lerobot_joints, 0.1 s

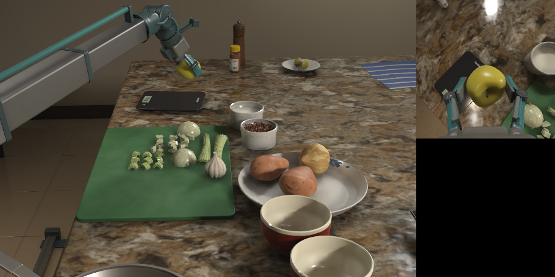R joints -60 97 265 229 -7 -64 -157, 610 914 156, 37 42 -83, 64 -76 -10, 71. Torso joints 659. Camera 669 -881 738, 0 91 -42, 100 -1 -2
{"j1.pos": -59.8, "j2.pos": 97.0, "j3.pos": 264.7, "j4.pos": 229.5, "j5.pos": -6.7, "j6.pos": -63.8, "j7.pos": -157.5, "grip.pos": 74, "t1.pos": 658.5}

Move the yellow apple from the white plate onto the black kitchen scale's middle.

{"j1.pos": -63.5, "j2.pos": 95.2, "j3.pos": 277.4, "j4.pos": 242.6, "j5.pos": -8.3, "j6.pos": -61.3, "j7.pos": -155.8, "grip.pos": 69, "t1.pos": 658.5}
